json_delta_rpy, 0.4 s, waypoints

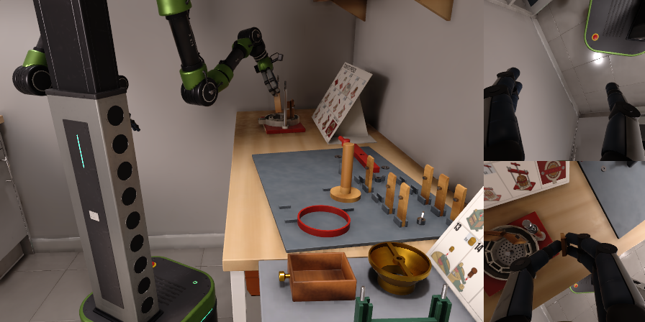R 505 -369 1070, -15 -48 -86, -96 -15 25, 3, tips 0 -11 145, 12 10 146, -12 9 147. L 191 220 885, 30 0 -95, -95 0 -30, 126, tips 0 75 145, 12 -74 147, -12 -74 147. Base. Camera -854 -1028 1339, 79 49 -36, 51 -86 -4

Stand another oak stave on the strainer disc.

{"right": {"position": {"x": 84.6, "y": 44.0, "z": -44.7}, "rotation": {"roll": 0.4, "pitch": 0.6, "yaw": 5.7}, "grip": 0.00, "thumb": {"thumb_x": 0.0, "thumb_y": 8.6, "thumb_z": -3.1}, "index": {"index_x": 0.0, "index_y": -7.0, "index_z": -2.8}, "middle": {"middle_x": 0.0, "middle_y": -9.7, "middle_z": -3.9}}, "left": {"position": {"x": 0.4, "y": 0.3, "z": -0.2}, "index": {"index_x": 0.0, "index_y": -0.1, "index_z": 0.0}, "middle": {"middle_x": 0.0, "middle_y": -0.1, "middle_z": 0.0}}}
